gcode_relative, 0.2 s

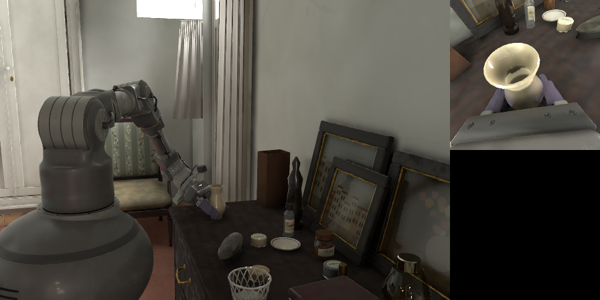R 600 -11 23, 7 -82 -57, -100 -9 0, 59. Camera -536 -672 486, 85 48 -19, 49 -87 1

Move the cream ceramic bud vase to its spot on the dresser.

G91 G1 X0.0 Y0.0 Z0.0 A0.0 B0.0 C0.0 S87.5
